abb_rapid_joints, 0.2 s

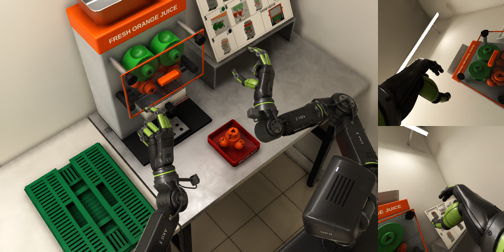R joints 91 35 -72 117 -21 -105 122, 557 -179 386, 100 0 1, -1 -76 64, 61, tips 15 9 124, 24 85 125, 6 85 126, -10 41 66, -21 39 60. L joints 130 59 -118 122 -27 -49 91, 554 179 389, 100 1 -1, -1 52 -86, 60, tips 15 -9 124, 24 -84 126, 6 -84 125, -10 -41 66, -22 -39 60. Torso joints 309. Base. Camera -80 509 1305, 48 -36 -80, -62 -78 -2
T_ROB_R: MoveAbsJ [90.6,34.9,-72.4,117.3,-20.8,-104.7,121.7], vmax, fine, tool0;
T_ROB_R: g_MoveTo 60.7;
T_ROB_R: Set_thumb [14.6,9.1,124.0];
T_ROB_R: Set_index [23.7,85.0,124.8];
T_ROB_R: Set_middle [6.0,84.6,125.6];
T_ROB_R: Set_ring [-9.8,40.6,66.3];
T_ROB_R: Set_little [-21.4,38.7,59.9];
T_ROB_L: MoveAbsJ [129.7,58.8,-118.1,122.0,-27.4,-49.5,91.4], vmax, fine, tool0;
T_ROB_L: g_MoveTo 60.3;
T_ROB_L: Set_thumb [15.1,-9.0,124.4];
T_ROB_L: Set_index [23.8,-84.5,125.6];
T_ROB_L: Set_middle [5.8,-84.1,124.9];
T_ROB_L: Set_ring [-9.8,-40.7,66.3];
T_ROB_L: Set_little [-21.5,-38.7,59.8];
Set_torso [308.7];
Set_base [0.0,0.0,0.0];

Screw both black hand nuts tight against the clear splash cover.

T_ROB_R: MoveAbsJ [90.6,35.8,-72.9,117.9,-21.3,-103.9,121.1], vmax, fine, tool0;
T_ROB_R: g_MoveTo 60.8;
T_ROB_R: Set_thumb [14.7,9.2,124.0];
T_ROB_R: Set_index [23.7,84.8,124.8];
T_ROB_R: Set_middle [6.1,85.2,125.2];
T_ROB_R: Set_little [-21.1,38.6,60.0];
T_ROB_L: MoveAbsJ [128.9,58.9,-117.6,122.5,-27.9,-50.9,92.3], vmax, fine, tool0;
T_ROB_L: g_MoveTo 60.4;
T_ROB_L: Set_thumb [15.1,-8.9,124.5];
T_ROB_L: Set_index [23.8,-84.4,125.6];
T_ROB_L: Set_middle [5.7,-84.1,124.9];
T_ROB_L: Set_ring [-9.9,-40.8,66.3];
T_ROB_L: Set_little [-21.3,-38.6,59.8];
